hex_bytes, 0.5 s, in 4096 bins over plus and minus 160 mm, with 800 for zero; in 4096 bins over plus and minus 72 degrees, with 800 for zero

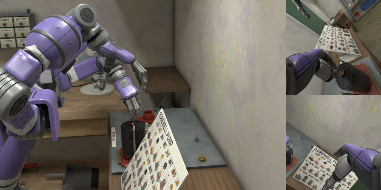R -67 314 988, 0 100 0, 99 0 10, 96, tips 15 -12 123, 21 106 124, 4 106 125, -13 107 122. L -49 510 1251, 30 95 3, -41 10 91, 5, tips 15 -39 122, 23 -59 124, 6 -59 124, -10 -43 56. Base. Camera 707, -1 33 94, 100 3 0

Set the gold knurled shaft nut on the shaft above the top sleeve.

8008008008008008000008008008008008008008008008008008008008408488CB82886E7E8F277FF80A8127FF804808800800804800817871800800800
